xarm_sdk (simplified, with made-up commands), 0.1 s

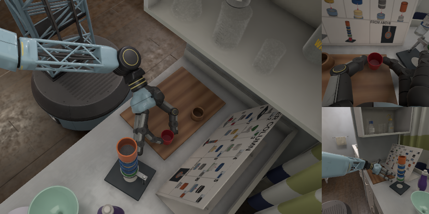R 770 -151 53, 85 -17 -50, -16 -98 7, 38, tips 0 -32 176, 30 119 162, 0 29 178, -30 116 164. Camera 968 -471 909, -28 39 -87, 74 67 6
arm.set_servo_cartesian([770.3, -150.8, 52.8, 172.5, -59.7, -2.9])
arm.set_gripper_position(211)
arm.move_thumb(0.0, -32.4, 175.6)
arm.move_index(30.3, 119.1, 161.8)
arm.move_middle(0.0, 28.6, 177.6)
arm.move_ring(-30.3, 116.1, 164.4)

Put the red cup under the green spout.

arm.set_servo_cartesian([763.7, -153.2, 77.1, 172.4, -59.7, -2.9])
arm.set_gripper_position(126)
arm.move_thumb(0.0, -25.2, 173.8)
arm.move_index(30.3, 111.0, 167.9)
arm.move_middle(0.0, 18.1, 175.2)
arm.move_ring(-30.3, 109.8, 168.7)
